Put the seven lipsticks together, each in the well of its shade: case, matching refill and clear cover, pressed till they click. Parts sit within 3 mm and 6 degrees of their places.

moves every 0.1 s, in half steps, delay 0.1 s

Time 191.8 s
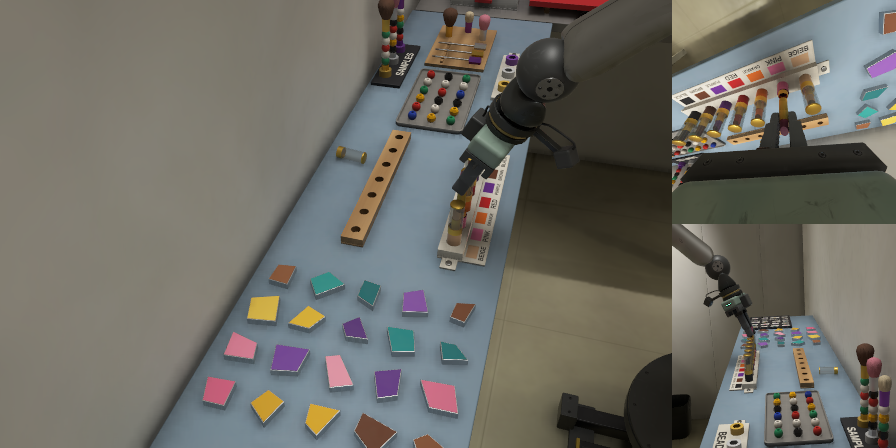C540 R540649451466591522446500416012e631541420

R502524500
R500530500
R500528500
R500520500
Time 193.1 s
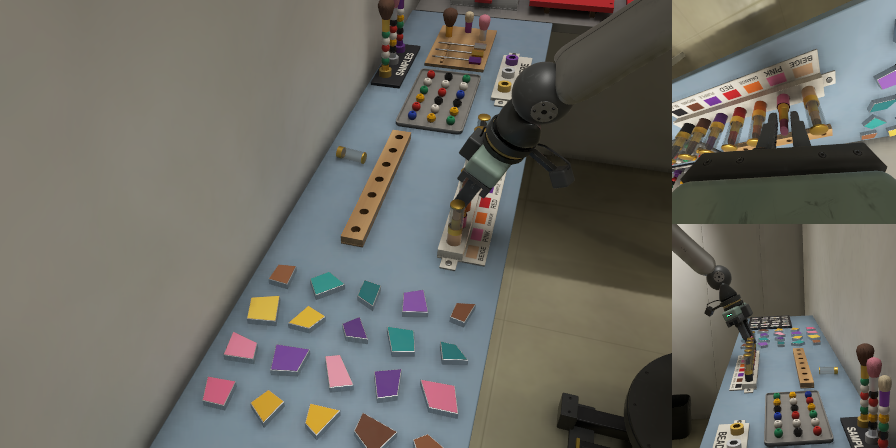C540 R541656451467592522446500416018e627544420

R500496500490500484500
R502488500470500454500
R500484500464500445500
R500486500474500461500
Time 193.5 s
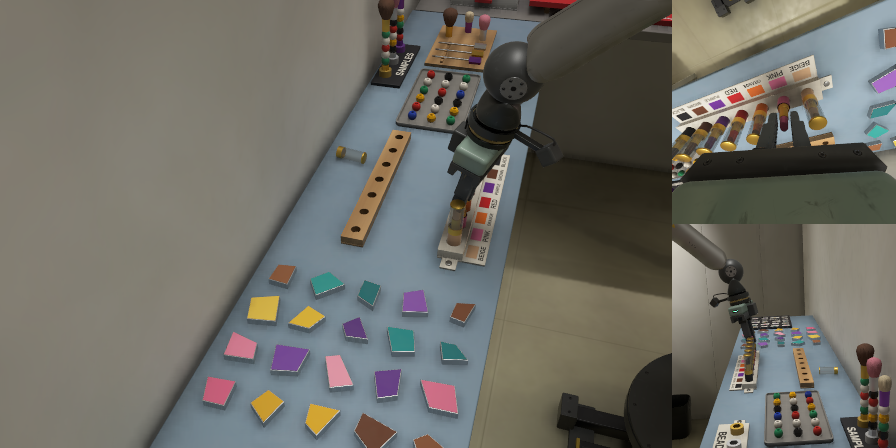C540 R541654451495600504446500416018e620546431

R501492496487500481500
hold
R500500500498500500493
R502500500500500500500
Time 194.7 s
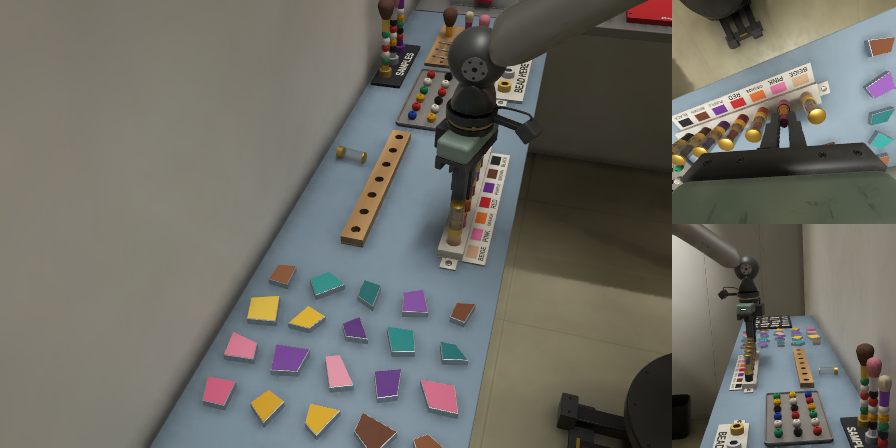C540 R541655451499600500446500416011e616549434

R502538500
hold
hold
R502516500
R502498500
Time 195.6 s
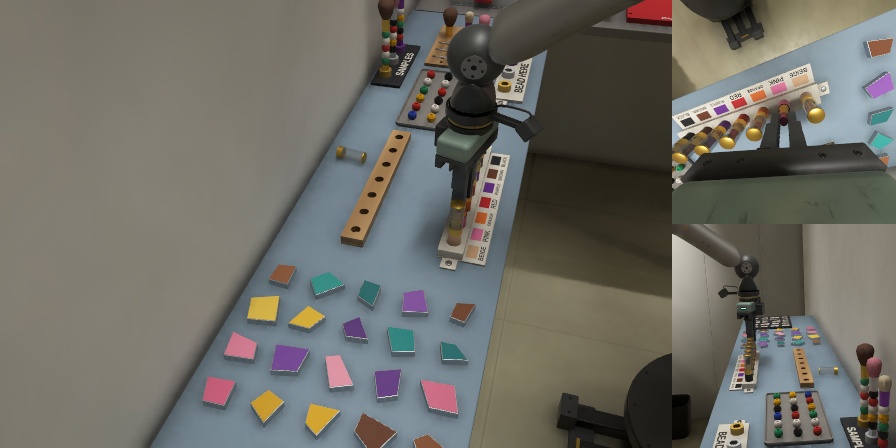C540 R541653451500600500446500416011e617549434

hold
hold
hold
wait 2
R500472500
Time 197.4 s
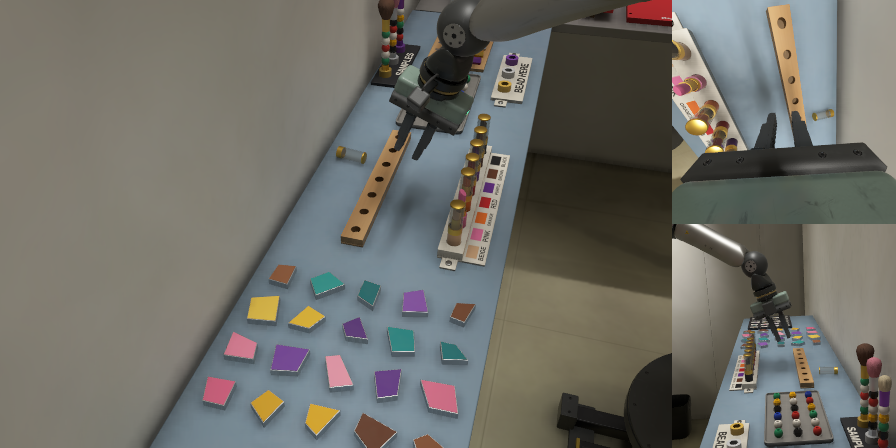C540 R520649478467593516424464555021e611558429

R458518554474582537500
R460520553470580538500e475540506
R460520553468580539500e473542509
R457522552467578539500e475538516
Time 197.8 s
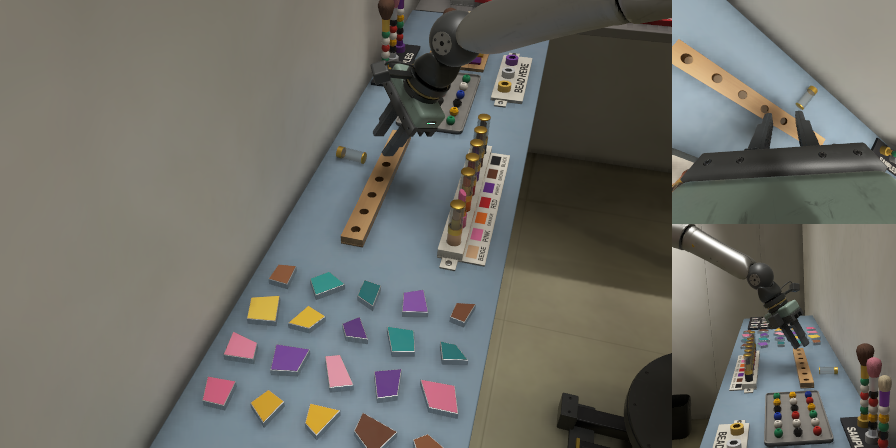C540 R511654490454586522483468593032e605567431

R459522551465572542500e477534524
R466524546468560537500
R475522533474546527500
R486518518485524516500
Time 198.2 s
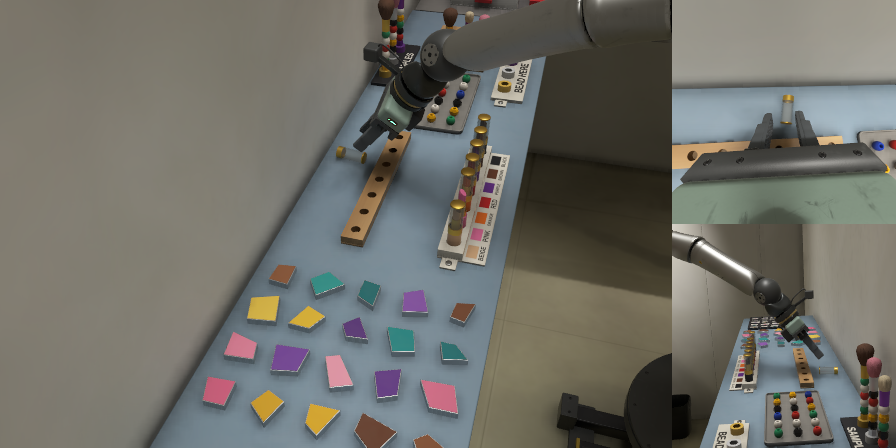C540 R502659501444578527538495592032e600574436

R495516505
R500508500
R500506498
hold
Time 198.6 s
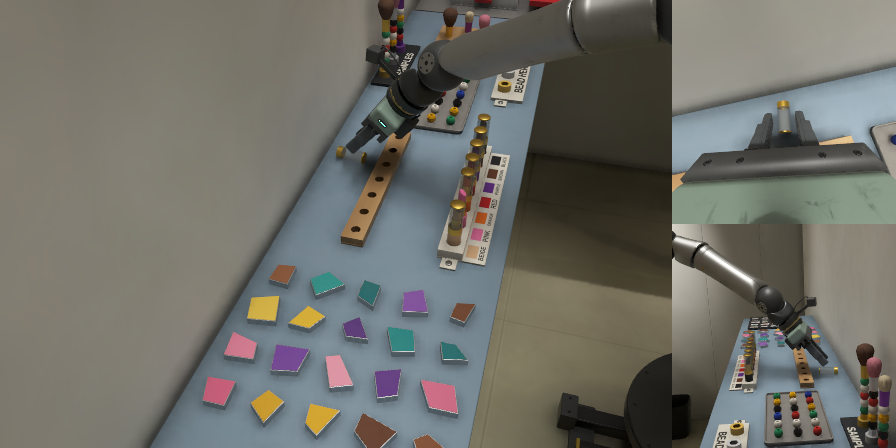C540 R501661502442576528544500590032e600575437

hold
hold
R501516498500502500500
R501532498
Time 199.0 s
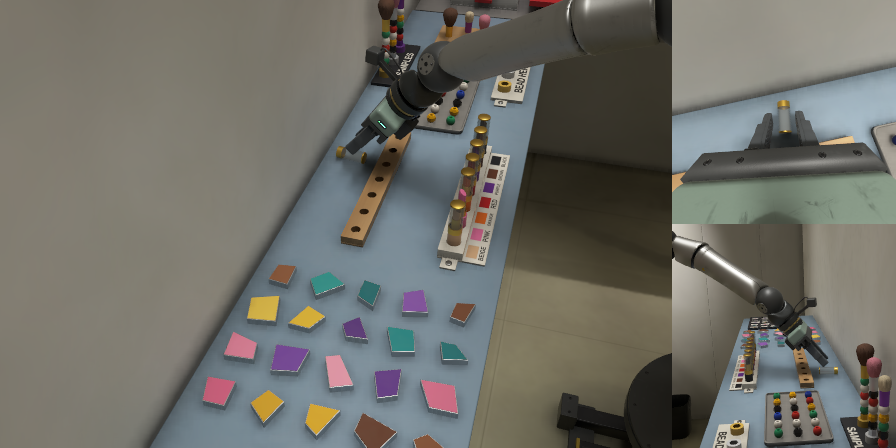C540 R501663502442576528544500590032e600576437

R500532500
R500520502
R500512500
R500506500
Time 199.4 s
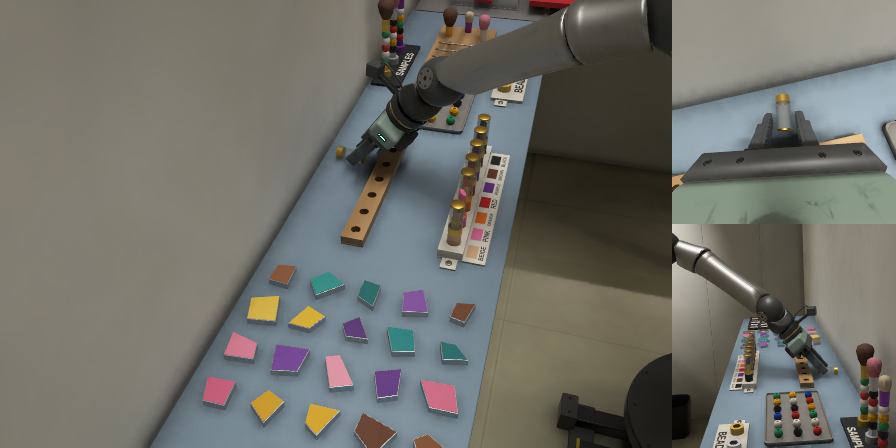C540 R501668502442576529545500590032e598578439

R500502500
hold
R500500498500500500468
hold
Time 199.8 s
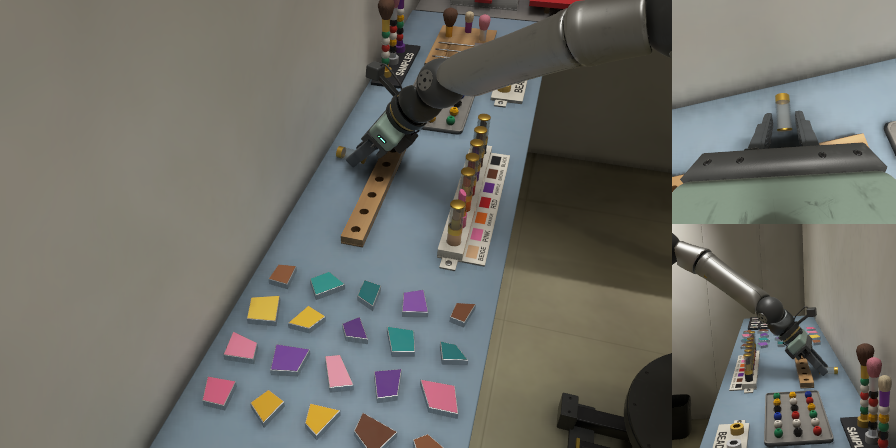C540 R501668502442576529545500590020e598578439

R500500500
hold
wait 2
R501470498501498498500
R506444492507492496500
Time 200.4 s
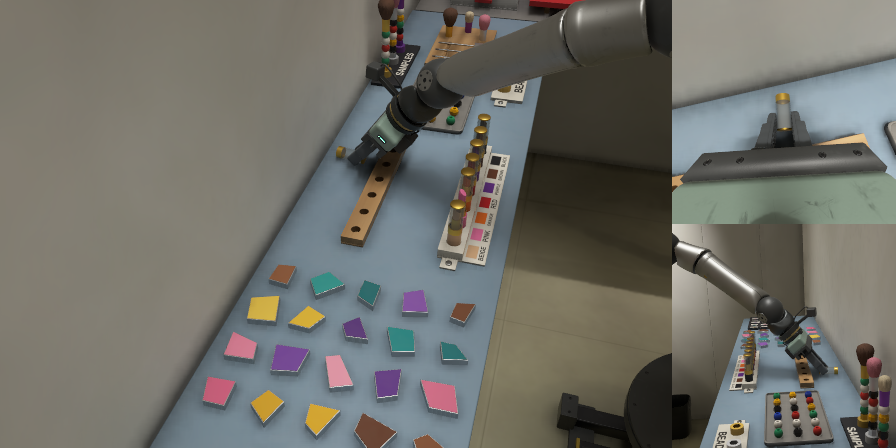C540 R501666502443577529544499590020e599577438

R522442472530466488500
R537456452554438478500e538434464
R545462441563426472500e544430468
R547468441565424469500e547428480
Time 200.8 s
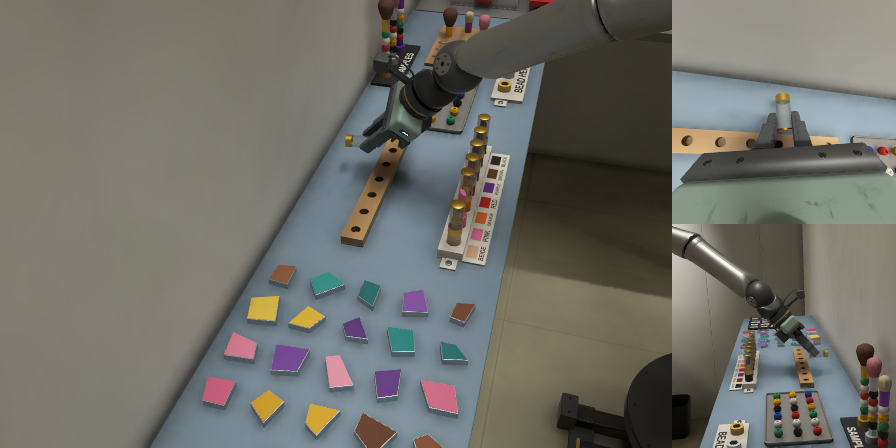C540 R510654491441574532496458591020e607563432

R547472441566426469500
R547472439566426469500
R545472439566426469500
R545472441568428467500
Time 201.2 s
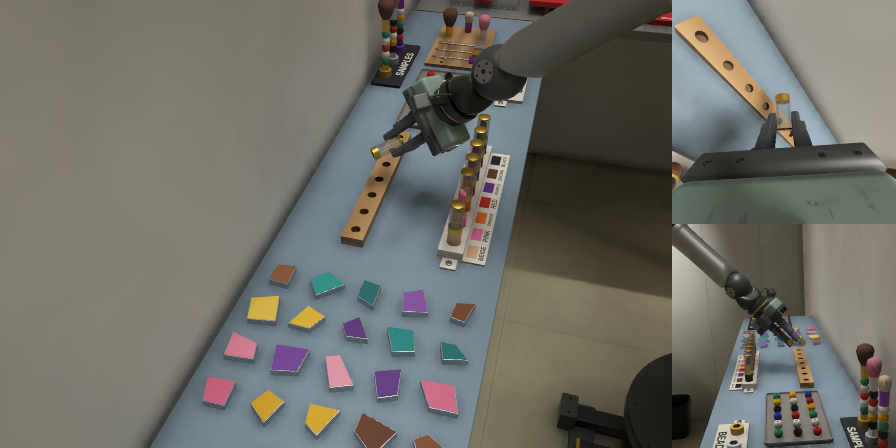C540 R519648479439571534447431550020e618549429

R547472439568430467500
R547472439568430467500
R546472445567432465500
R545474441569434464500
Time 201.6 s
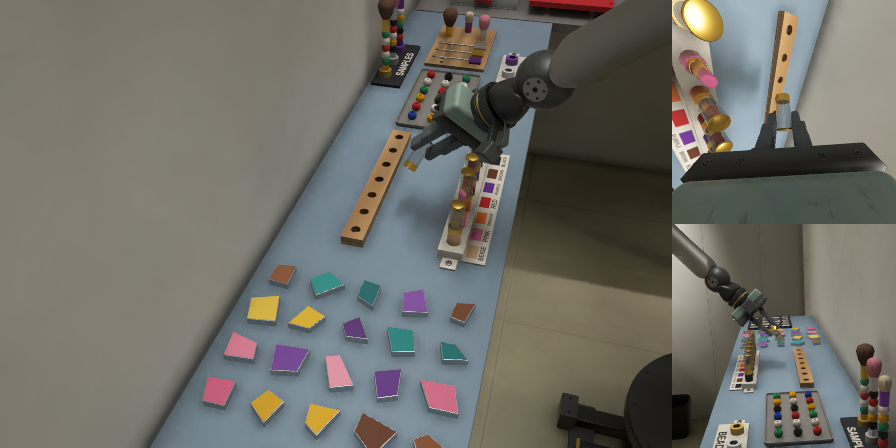C540 R530641464437568538422446468020e630545413

R545476439569434464500
R543476442567436465500
R537482452558446469500
R528492462546460476500
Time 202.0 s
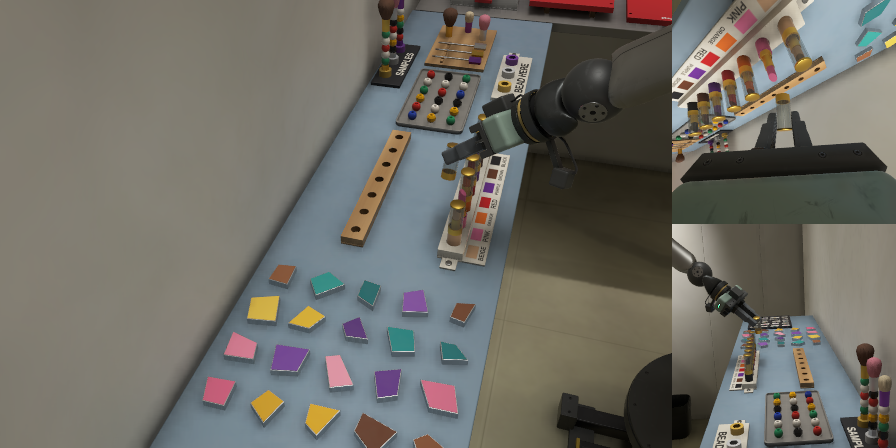C540 R539637453436565541438487423020e643546398

R516506480525478485500
R504514493
R499512502500500500500
hold
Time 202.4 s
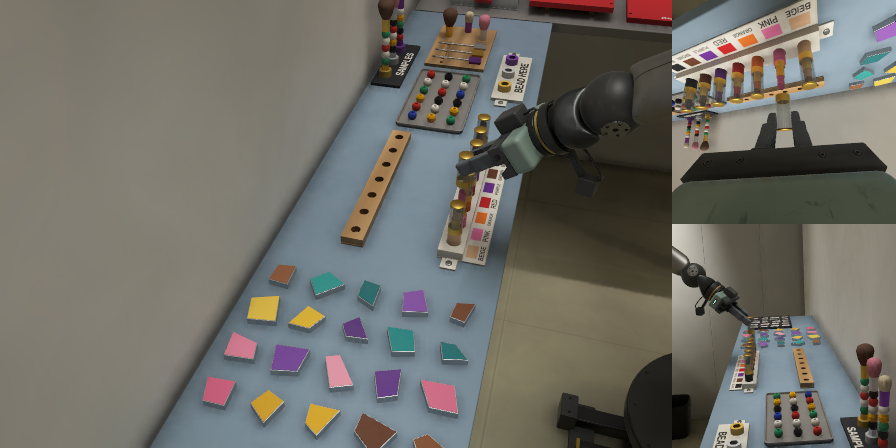C540 R540639451436564542446500416020e645549394

R500502500
hold
hold
R502520500
R502538500
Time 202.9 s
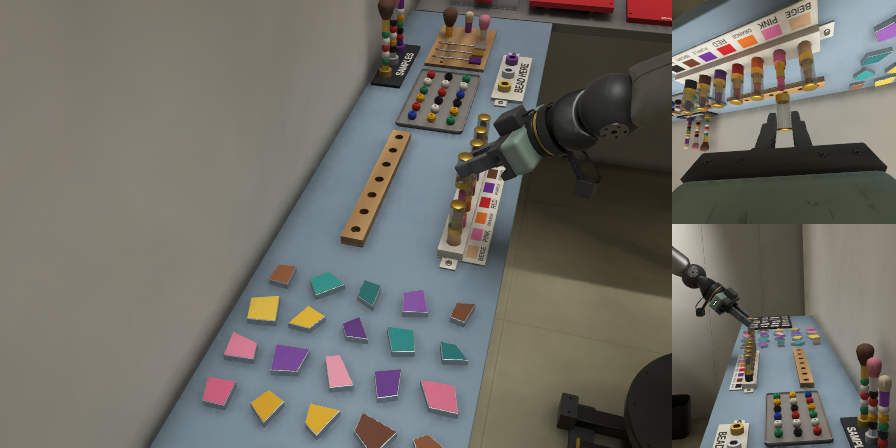C540 R541642451436565542446500416020e644549394

R500548500
R500548502
R500536502
R502522500
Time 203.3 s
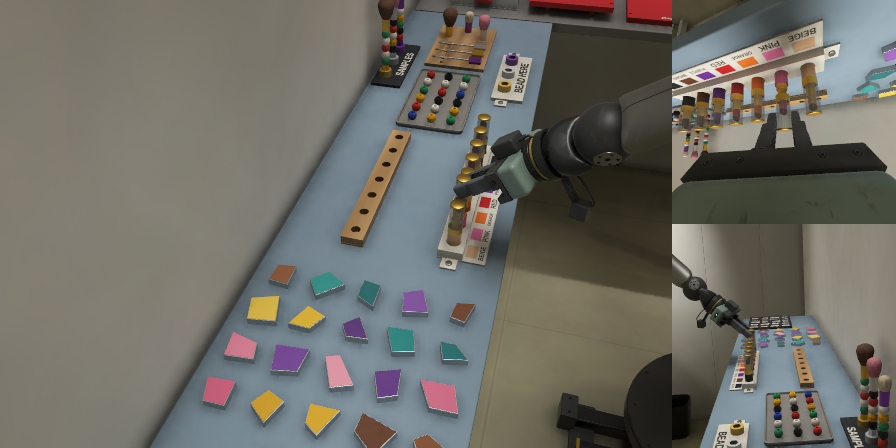C540 R541650451436564542446500416020e639554393

R502514500
R500508500
R500504500
hold
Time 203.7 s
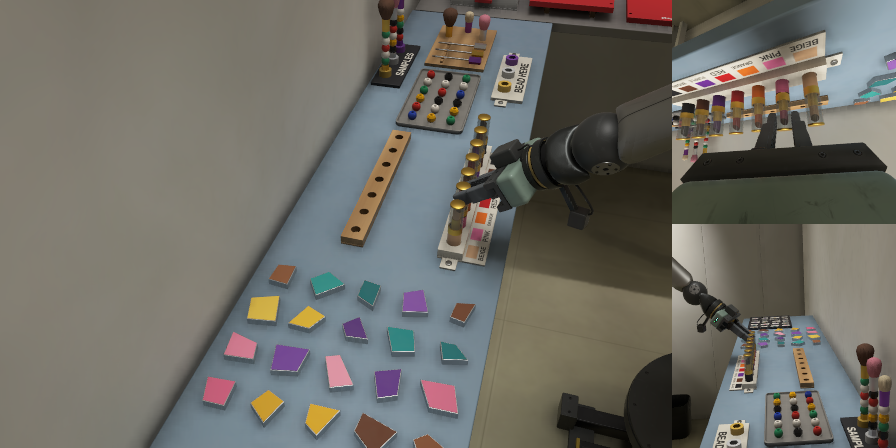C540 R541652451436565542446500416020e638555393

hold
hold
R496510501
R495520503
R495524503
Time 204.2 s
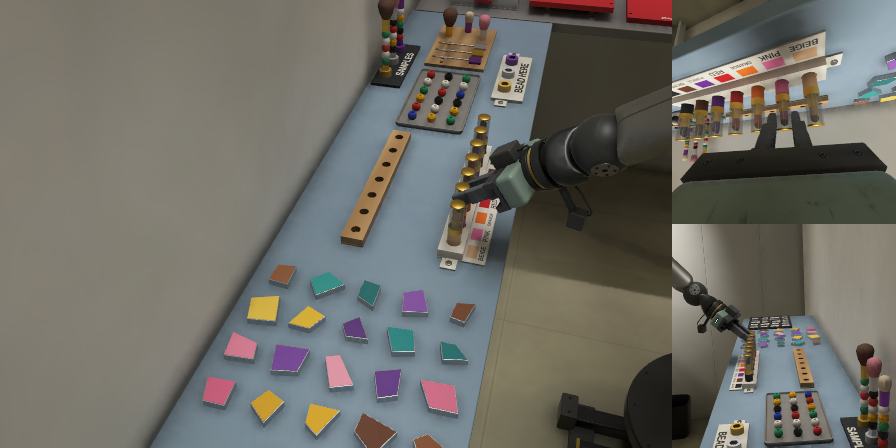C540 R541652451435564542446500416020e638556392

R495528503
R495528503
R495524503
R500508500
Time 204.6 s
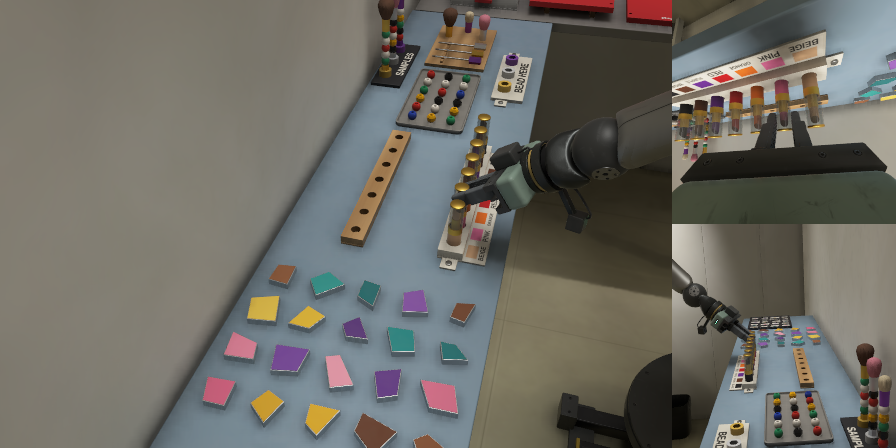C540 R540653451435563542445500416020e638557392

R504492499
R504488499
R502490500
R502496500
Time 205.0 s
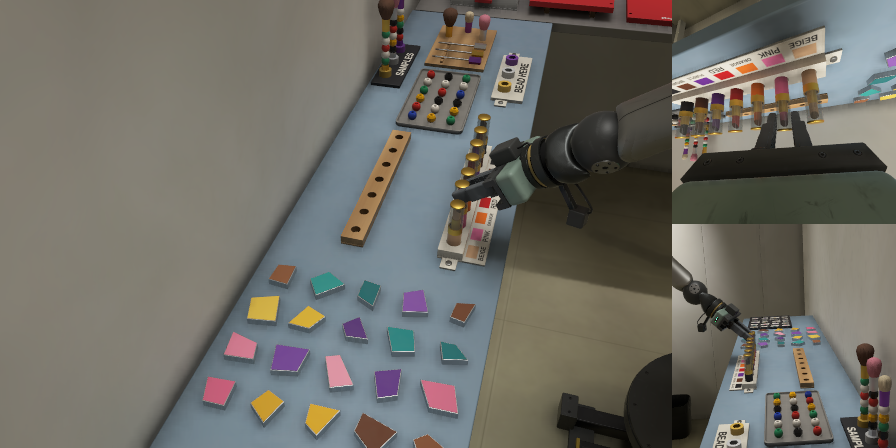C540 R540651451436564542446500416020e639555393

hold
hold
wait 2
R504506499
R504512499
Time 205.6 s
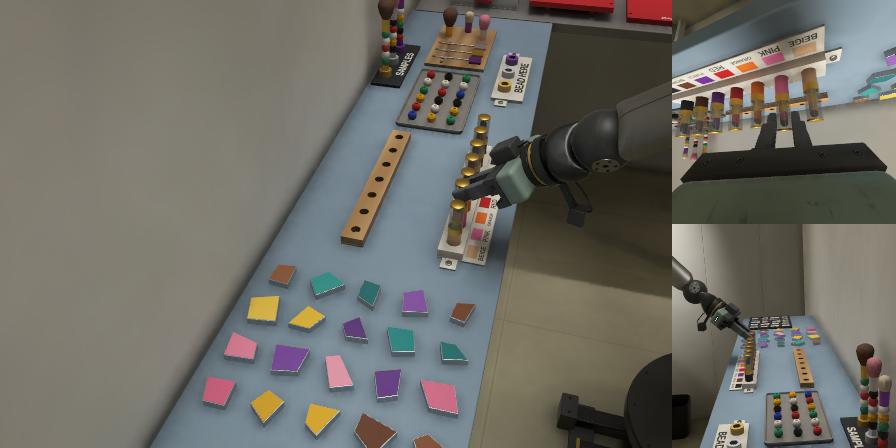C540 R540651451435564542446500416020e639555393

R504512499
R502506500499500496510
hold
R502500500500500498500
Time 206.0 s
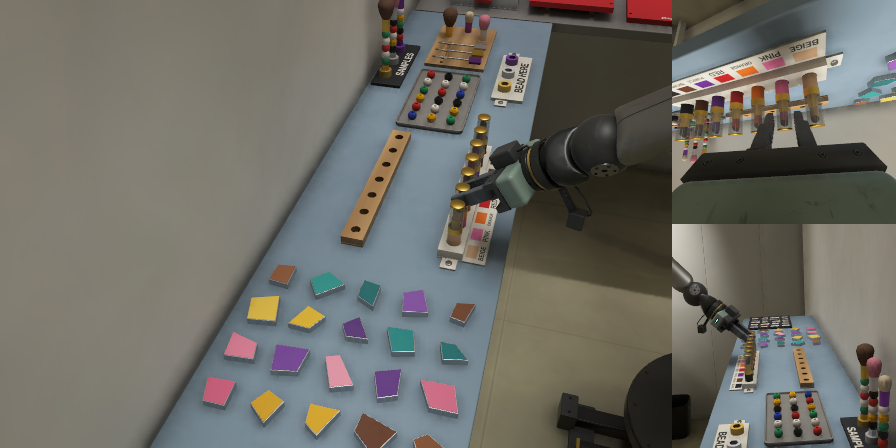C540 R541653451436565542446500416030e638555393

hold
R500500500
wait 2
R511484493
R521464486
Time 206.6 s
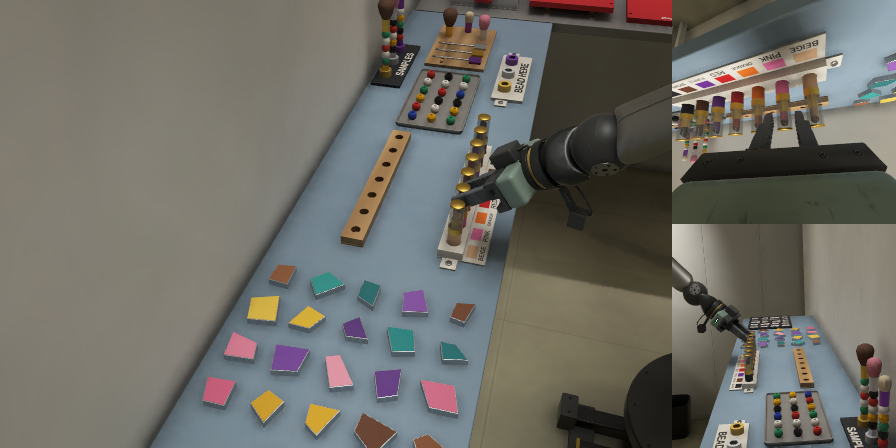C540 R541652451436565542446500416030e639554393

R533446477
R537438474
R533444477
R525458484
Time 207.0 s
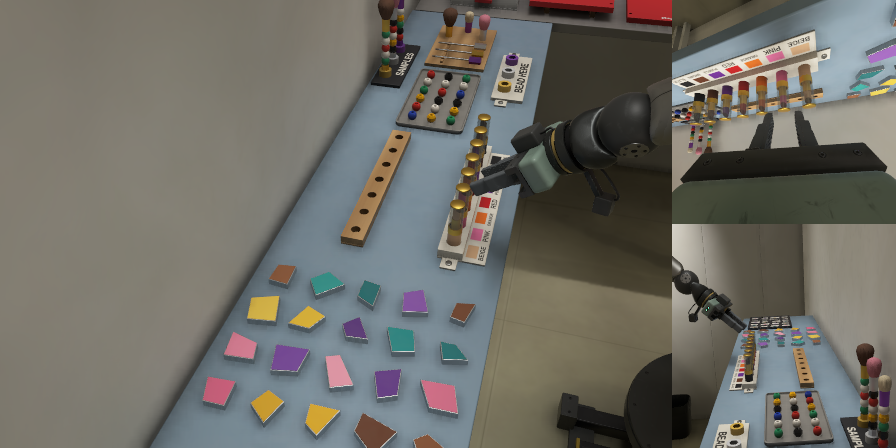C540 R548640446436565541446500416030e653548390

R514476490
R507488496
R502496500
hold
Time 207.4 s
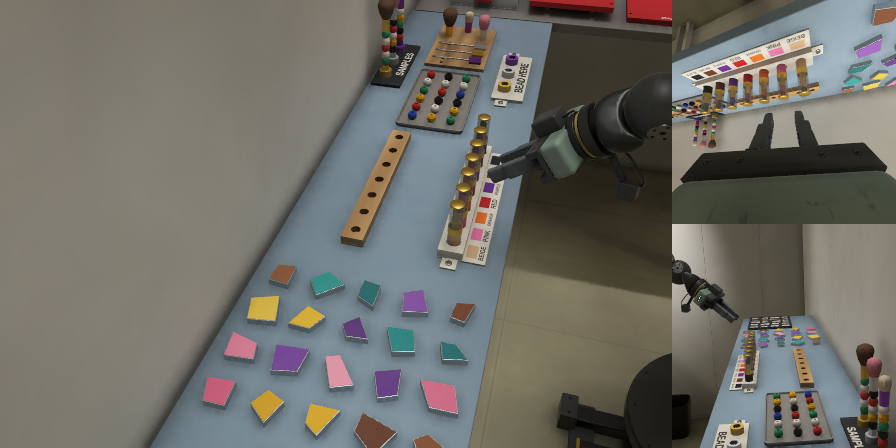C540 R551635444436565541446500416030e657546389

R500500500
hold
hold
hold
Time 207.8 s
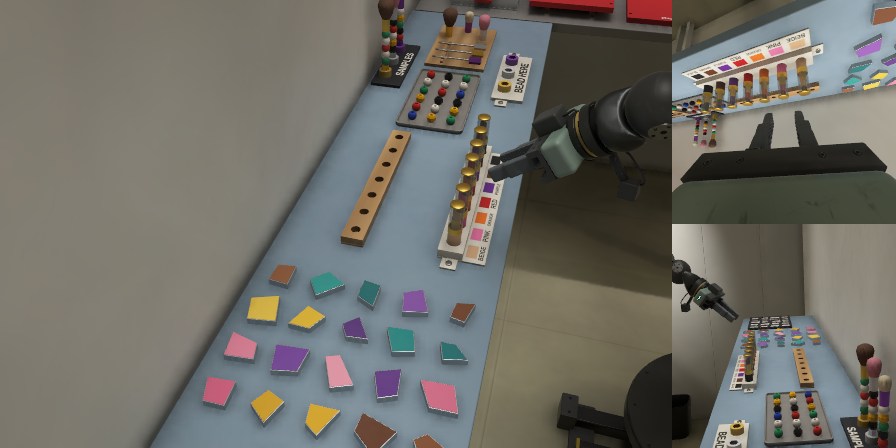C540 R551635444436565542446500416030e657547389

hold
hold
hold
hold
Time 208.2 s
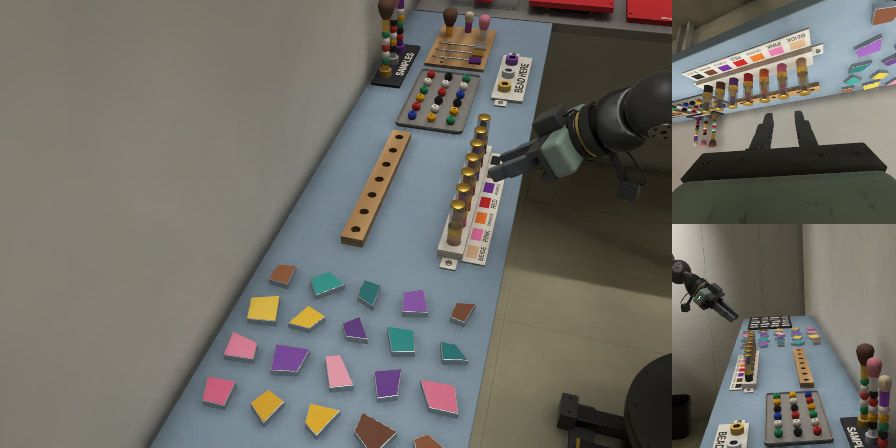C540 R551635444436565542446500416030e657547389

done
